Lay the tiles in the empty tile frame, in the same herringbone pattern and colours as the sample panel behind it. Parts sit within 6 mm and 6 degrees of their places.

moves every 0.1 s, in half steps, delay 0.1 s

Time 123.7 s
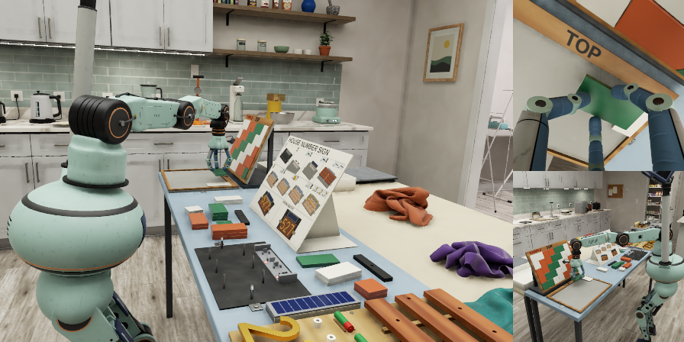C512 R459589675500600502533502405038t500480643i528511646m472511646e430522592

hold
R500494500e503486500
R499488498e503474500
R499482498e503476500
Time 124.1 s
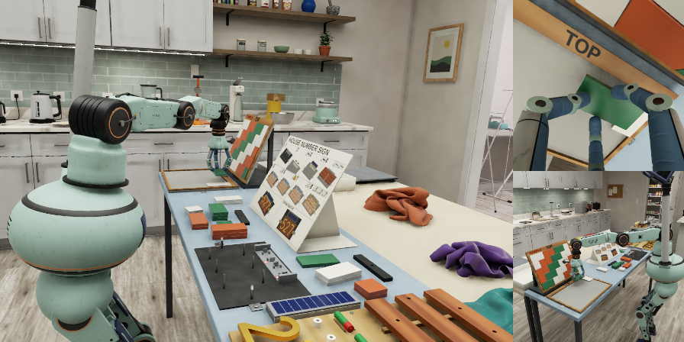C512 R459588675500600502533502405038t500480643i528511646m472511646e430519592

R499476498e502480503
R501482502e502488503
Re501500502
hold
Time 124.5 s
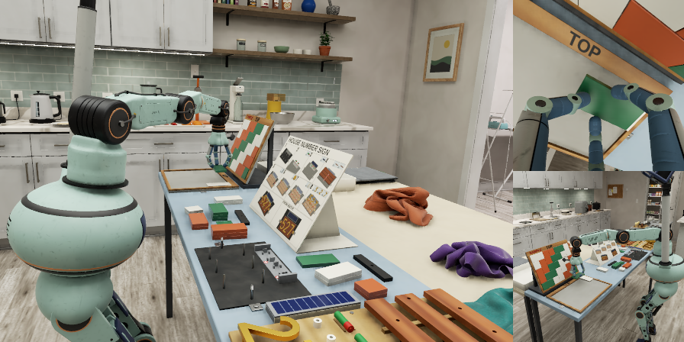C512 R459585675500600502533502405038t500480643i528511646m472511646e430517592

hold
hold
hold
R500500497e503478500 B500501500
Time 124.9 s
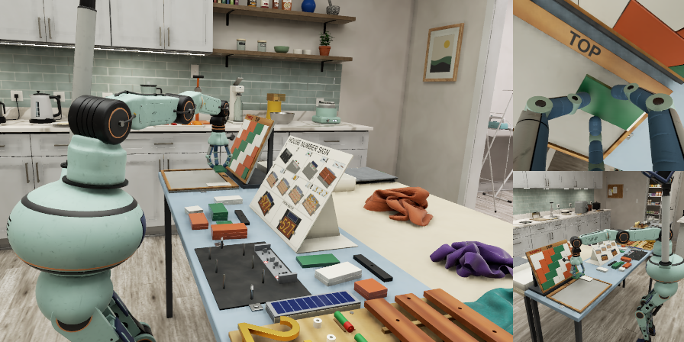C512 R459585675500600502533502405038t500480643i528511646m472511646e430517592

R503500490e508452497 B501504500
R505498486e509440493 B501508500
R507500482e511440491 B501511500
R508500481 B501512500
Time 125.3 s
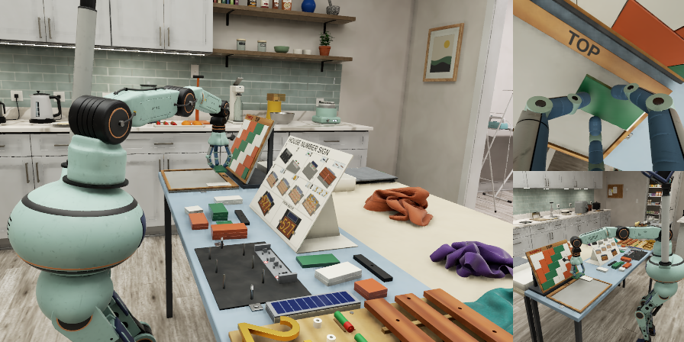C512 R459585675500600502533502405038t500480643i528511646m472511646e431505593

R507500479 B501511500
R507498482 B500508500
R504498489 B500505500
R501498494
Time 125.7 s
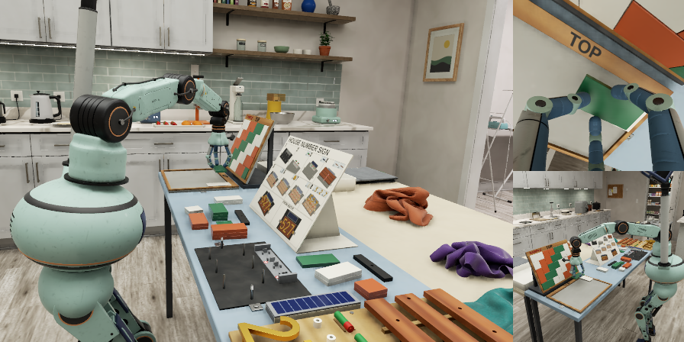C512 R459585675500600502533502405038t500480643i528511646m472511646e431499595

R500498497
hold
hold
hold
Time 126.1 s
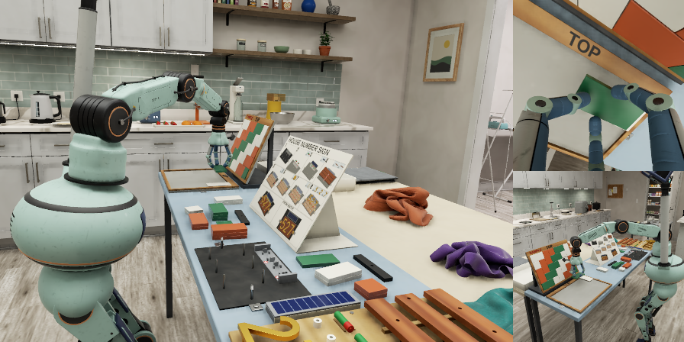C512 R459585675500600502533502405038t500480643i528511646m472511646e431498595

R501510502
R501520502
R501524502497500500500
R501522502
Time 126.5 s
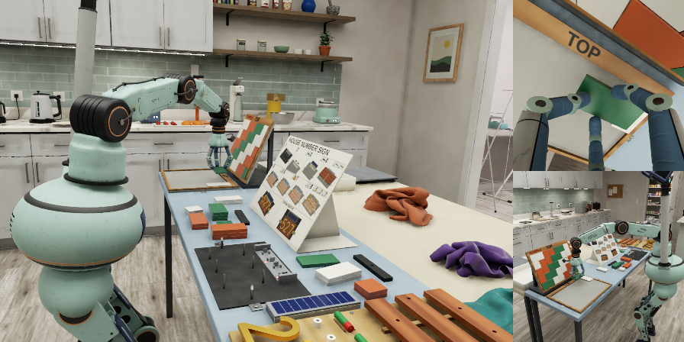C512 R459588675500600501533501405038t500480643i528511646m472511646e431502596

R500524500
R503522500498500501500
R503522500
R501522502497500500500
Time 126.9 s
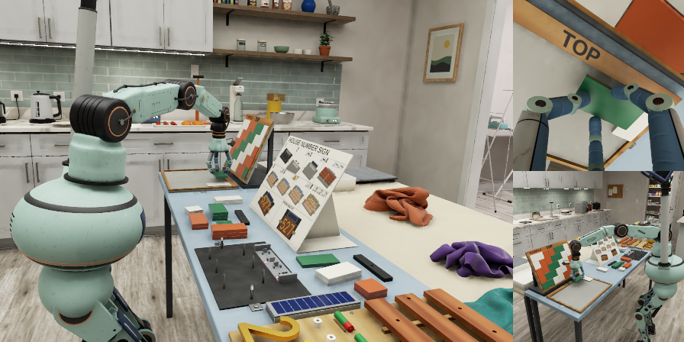C512 R459593675499600500533500405038t500480643i528511646m472511646e431507597

R501518502
R500514500
R502512499
R503510498
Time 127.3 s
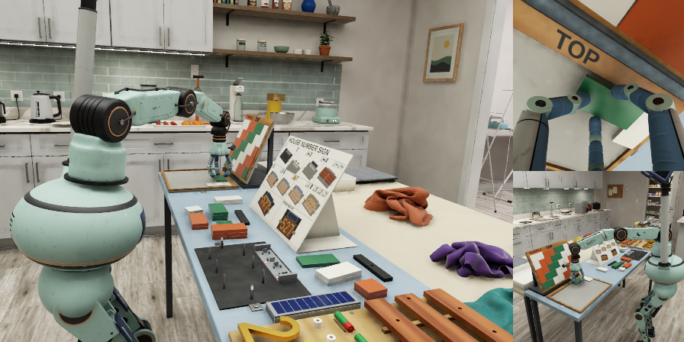C512 R460597675500600499533499405038t500480643i528511646m472511646e431512597

R508506497
R509504495
hold
hold
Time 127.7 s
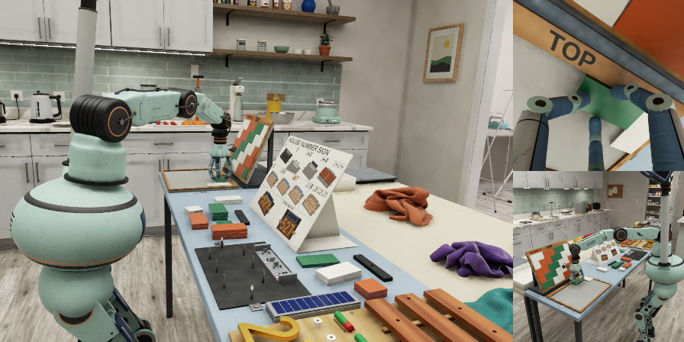C512 R461598675499600499533499405038t500480643i528510646m472510646e432512597

R500500500
hold
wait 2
R498498501i486496495m514496495
R500498503t500496501i491499497m510498497
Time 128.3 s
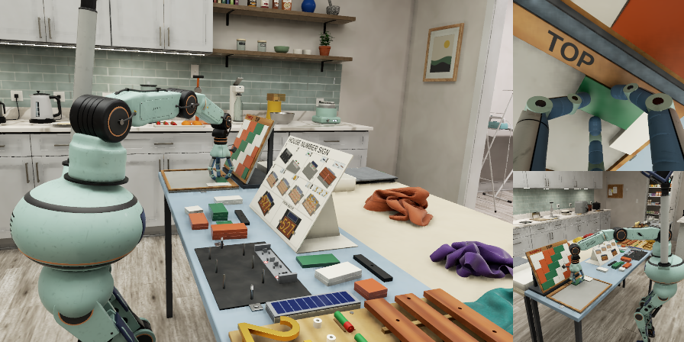C512 R461598675500600499533499405038t500480643i528510646m472510646e432512597

R500494503t500482503i504506500m496506500
R500484497t500470504i517513501m484513501
R508462484500494500500t500472502i520515501m481515501
R516444462500486500500i515512501m485512501
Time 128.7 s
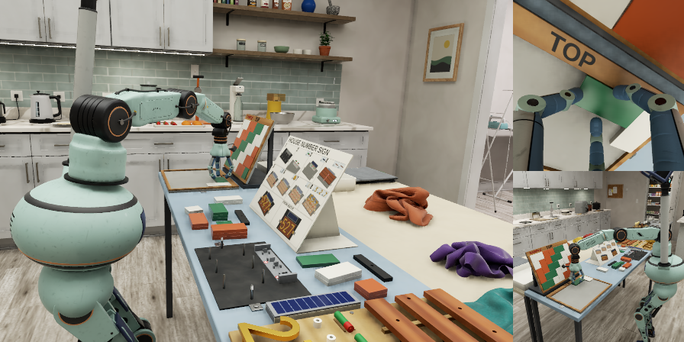C512 R461596675500600499533499406067t500457647i536518646m464518647e432507596

R530434428503474500500t500493500
R539436397503462500500
R542454378501456502500
R541478374501454502500
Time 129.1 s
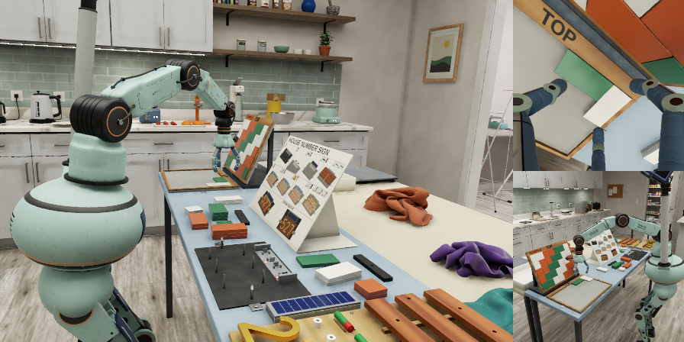C512 R468582657500600501554501416092t500446647i547527647m453527647e437477583

R542492371501454502500
R538498369500454503500
R537502368498454501500
R535502369498452501500
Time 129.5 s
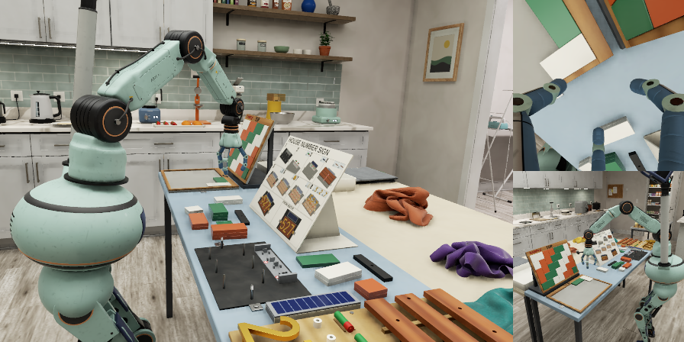C512 R477580629497600502579503439092t500446647i547527647m453527647e442462568

R533502370500452503500
R532502371500454503500
R532502371498454501500
R532500371497454502500
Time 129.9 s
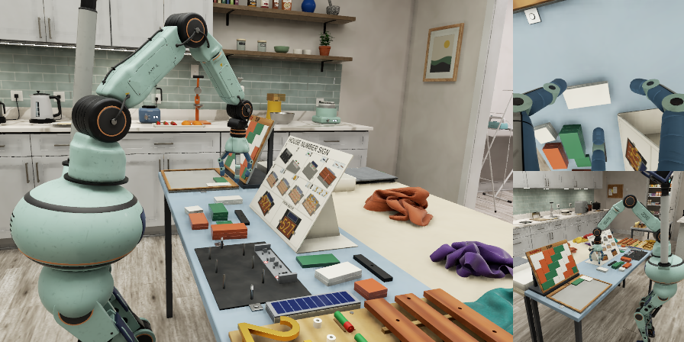C512 R484580600495600502596505471092t500446647i547527647m453527647e446453553

R532500371498454504500
R532502371498454504500
R533502373497454502500
R533500373498454501500
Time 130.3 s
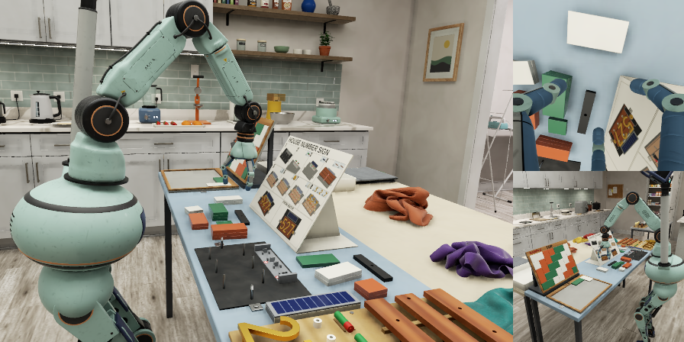C512 R491580572492600500600508506092t500446647i547527647m453527647e450449541

R535500372497452502500
R536500373496454501500
R540500372496454501500
R541500374497454502500
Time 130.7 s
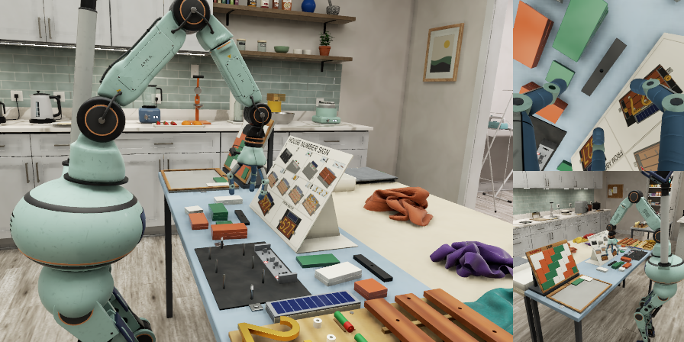C512 R498580544491600497591509540092t500446647i547527647m453527647e453448529

R546502373497452502500
R549500374496452501500
R550500378494454502500
R555500379494454502500
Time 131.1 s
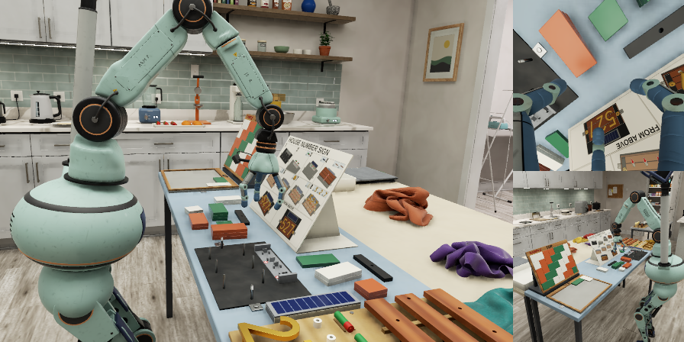C512 R506580519491599493575511566092t500446647i547527647m453527647e457449520

R561500379494452499500
R564500380494452499500
R566500383496454501500
R572500384496454501500
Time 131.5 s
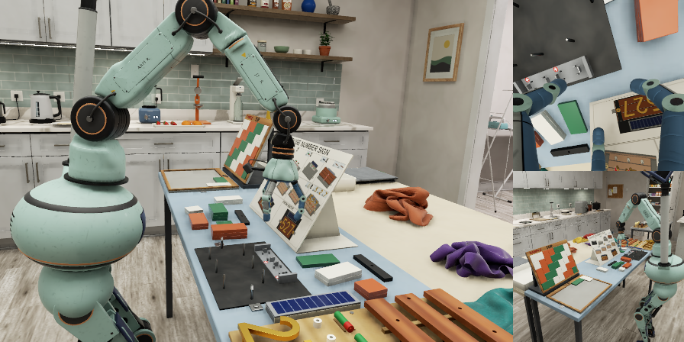C512 R520580490494599488543514589092t500446647i547527647m453527647e465456506

R577500390494454499500
R582502391493452498500
R584504397494452499500
R588510401494454499500
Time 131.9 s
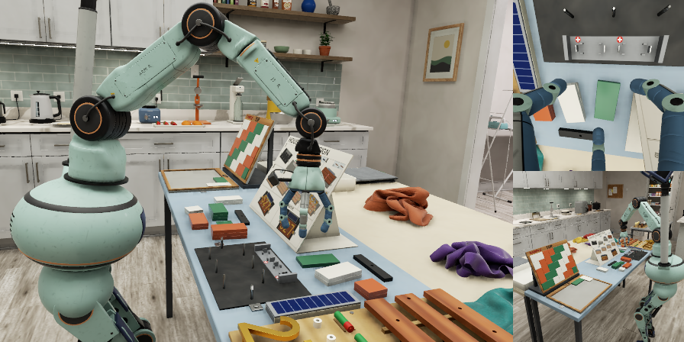C512 R536580465498599484509516598092t500446647i547527647m453527647e472467495

R596522402493454498500
R600534407495454496500
R594540419496456498500
R584540432496462498500
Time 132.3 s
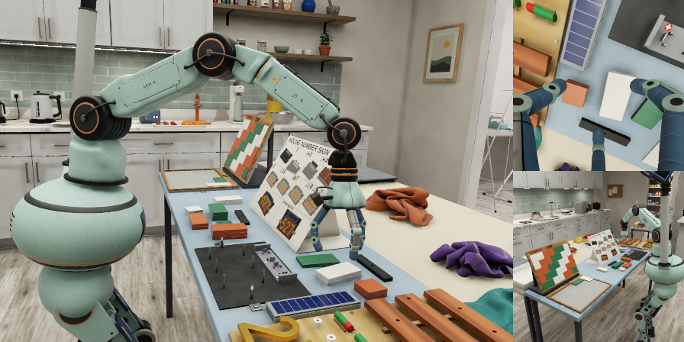C512 R556586444504598482476518595092t500446647i547527647m453527647e481490483

R561530455498474497500
R536518477498486497500
R517506492498494497500
hold
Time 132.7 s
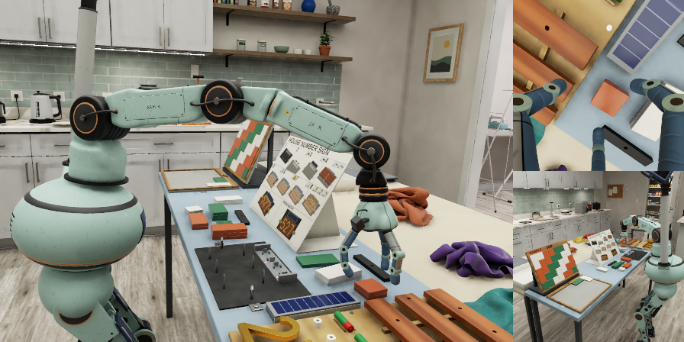C512 R567591436507598482460519590092t500446647i547527647m453527647e484508478

hold
R504508499t500505500i496498500m503498500
R506516495t500502500i498499500m501499500
R506524495t500506499i493496499m507496499
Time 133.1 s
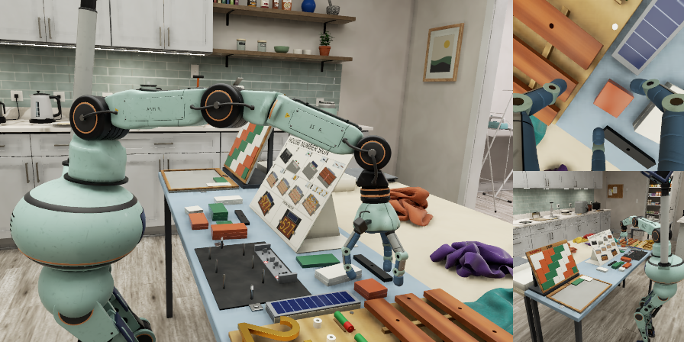C512 R568592435508598482460520589089t500448647i545526647m454526647e484511478

R505526496t500505500i496498500m504498500
R502526499i496497500m504498500
R500520500t500501500i499499500m501500500
R500512500t500505499i493496499m508496499
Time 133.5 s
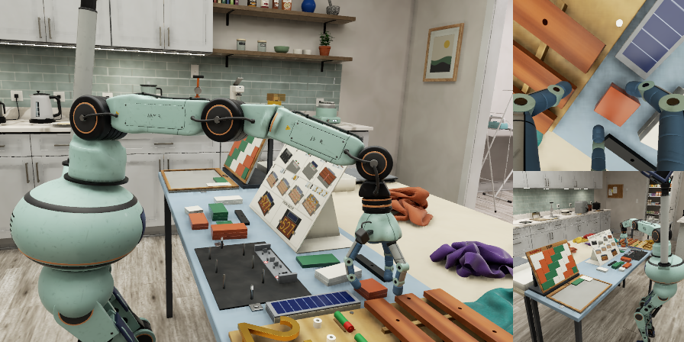C512 R569598435508598482460520590078t500453647i541523647m459524647e485517478

Rt500503500i498499500m503498500
Rt500506499i494497499m506496499
Rt500501500i501501500m499500500
Rt500505500i496497500m505497500
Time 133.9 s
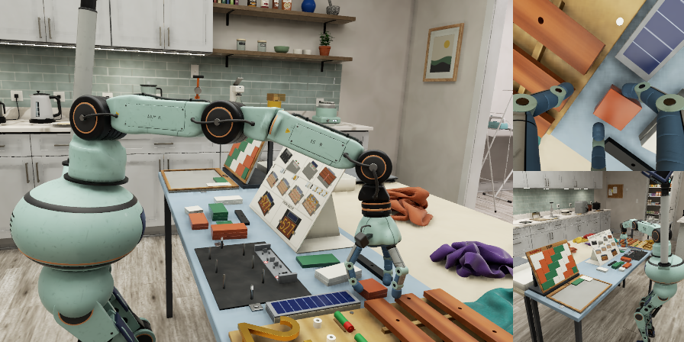C512 R569598434508598481460520589069t500456646i536521646m464521646e485517478

Rt500511501i490494501m510494501
R498502501
Rt500512500i490494500m510494500
Rt500514499i496498500m501499500
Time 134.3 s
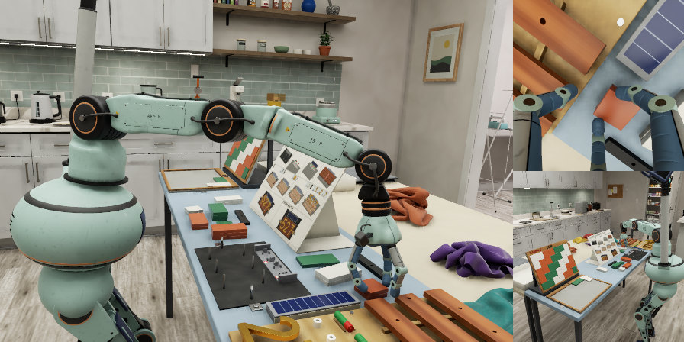C512 R569598434509598481460521589052t500463647i528516647m472515647e485516478

Rt500514499i501501499m499501499
Rt500506499i497499499m504499499
Rt500500499i492497498m509496498
Rt500502497i486494496m515494496
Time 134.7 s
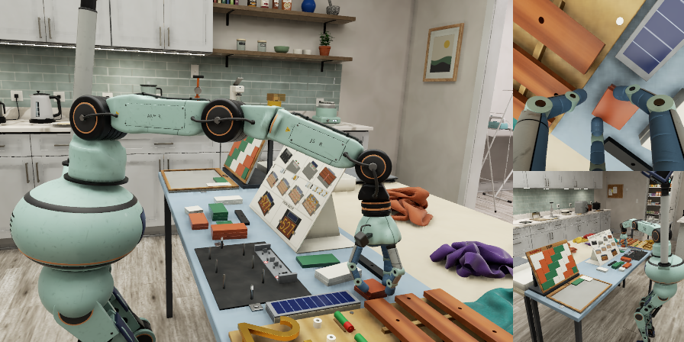C512 R569598435508598481460520589044t500472646i528513646m472513647e485516478

Rt500508496i481492493m520492493
hold
Rt500504499
hold
